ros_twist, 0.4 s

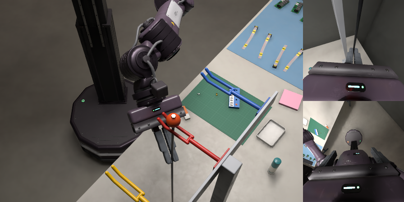R 308 -17 1640, 0 0 -100, 0 -100 0, 110. L 807 342 1358, 76 31 -57, 38 -93 0, 4. Camera 1109 333 2026, -55 -4 -83, -1 100 -5

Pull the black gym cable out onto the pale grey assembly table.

right_twist: {linear: {x: 0.000, y: 0.000, z: 0.000}, angular: {x: 0.00, y: 0.00, z: 0.00}}
right_gripper: {position: 0.110}
left_twist: {linear: {x: -0.078, y: -0.093, z: 0.020}, angular: {x: 0.00, y: 0.00, z: 0.00}}
left_gripper: {position: 0.000}
